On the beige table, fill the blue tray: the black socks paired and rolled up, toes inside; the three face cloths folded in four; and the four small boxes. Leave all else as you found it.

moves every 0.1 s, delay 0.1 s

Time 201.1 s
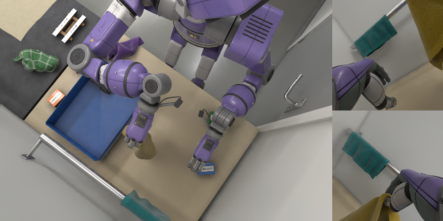C582 R474742259479592468462462415000t513545622i519559626m503558626r488551622e429734325 L525793240474584452540554574040t515481624i521426626m504425625r488426621e596791332

hold
hold
hold
hold
hold
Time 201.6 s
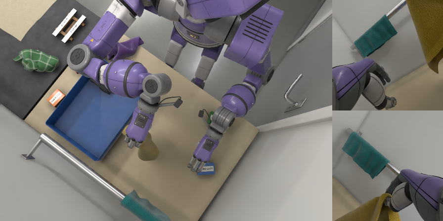C582 R474742259479592468462462415000t513545622i519559626m503558626r488551622e429734325 L525793240474584452540554574040t515481624i521426626m504425625r488426621e596791332

hold
hold
hold
hold
hold
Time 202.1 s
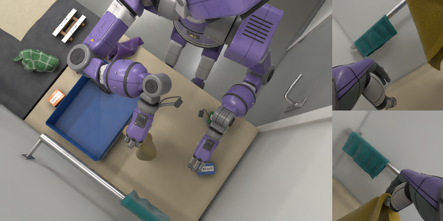C582 R474742259479592468462462415000t513545622i519559626m503558626r488551622e429734325 L525793240474584452540554574040t515481624i521426626m504425625r488426621e596791332

hold
hold
hold
hold
hold
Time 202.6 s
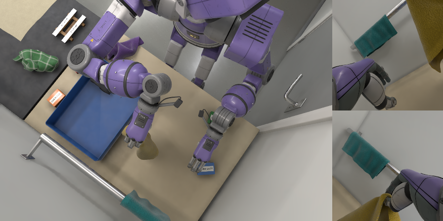C582 R474742259479592468462462415000t513545622i519559626m503558626r488551622e429734325 L525793240474584452540554574040t515481624i521426626m504425625r488426621e596791332

hold
hold
hold
hold
hold
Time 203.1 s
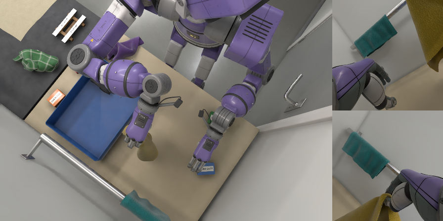C582 R474742259479592468462462415000t513545622i519559626m503558626r488551622e429734325 L525793240474584452540554574040t515481624i521426626m504425625r488426621e596791332

hold
hold
hold
hold
hold
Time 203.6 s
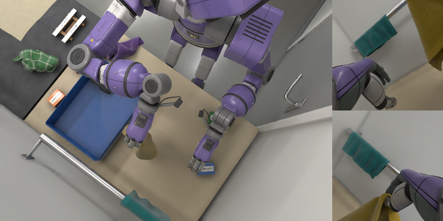C582 R474742259479592468462462415000t513545622i519559626m503558626r488551622e429734325 L525793240474584452540554574040t515481624i521426626m504425625r488426621e596791332

hold
hold
hold
R501500499500501500500 L500500501
R505501494501505499500 L502502503502500499500
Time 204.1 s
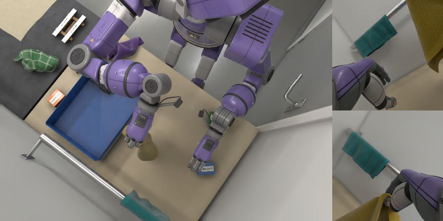C582 R474742259479592468462462415000t513545622i519559626m503558626r488551622e429734325 L525793240474584452540554574040t515481624i521426626m504425625r488426621e596791332

R511503488501509498500 L505504505504500498500
R516506481501512497500e525489479 L509506507506500497500
R520507477501515497500e529480477 L510507509507500496500
R520506476501517497500e534477477 L510507509508500496500
R520505476501517497500e536477479 L510507509508500496500
